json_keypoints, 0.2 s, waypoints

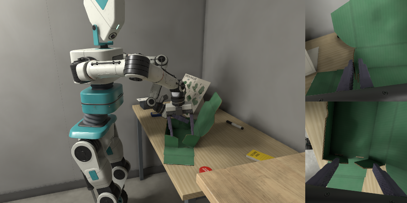R 497 -122 871, 13 7 -99, 99 0 13, 96. L 529 109 846, 87 12 -47, 11 -99 -5, 14. Base. Camera 474 -1093 1342, -13 95 -29, 99 13 -2
{"right": {"points": [481.7, -130.2, 989.5, 439.4, -122.0, 863.3, 554.6, -122.4, 878.1]}, "left": {"points": [423.6, 94.6, 902.2, 530.4, 92.3, 845.0, 526.8, 125.8, 846.7]}, "base": [0.0, 0.0, 0.000]}

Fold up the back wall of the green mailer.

{"right": {"points": [478.3, -131.4, 981.5, 439.5, -122.8, 855.8, 547.7, -124.2, 869.7]}, "left": {"points": [424.6, 94.4, 902.2, 533.4, 74.2, 844.0, 525.8, 143.4, 847.7]}, "base": [-0.1, 0.0, 0.000]}
